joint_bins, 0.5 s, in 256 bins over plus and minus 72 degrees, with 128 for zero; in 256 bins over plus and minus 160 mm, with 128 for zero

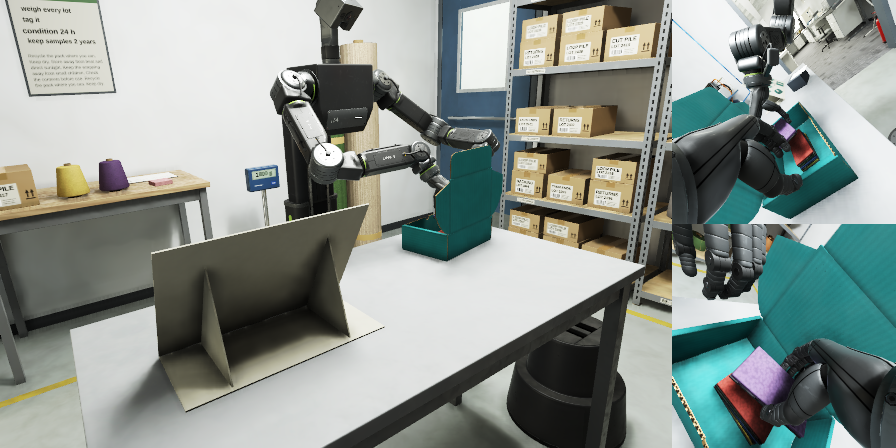R joints 43 14 -71 91 16 -71 54, 504 50 912, 0 0 -100, 95 32 0, 49, tips 14 8 105, 18 70 105, 3 70 105, -10 69 102, -23 67 92. L joints 28 46 -36 88 100 -69 -73, 474 193 945, 2 -24 -97, -7 97 -24, 31, tips 13 -17 104, 18 -61 105, 3 -61 105, -11 -61 102, -23 -63 92. Torso joints 843. Base. Camera 1233 -1080 1281, -71 64 -29, 68 73 -5

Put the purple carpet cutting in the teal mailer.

121 121 128 113 115 131 141 109 127 127 128 128 128 128 129 128 128 128 128 128 128 128 128 128 124 126 127 125 130 128 98 128 128 128 128 128 128 128 128 128 128 128 128 128 128 128 128 128 128 128
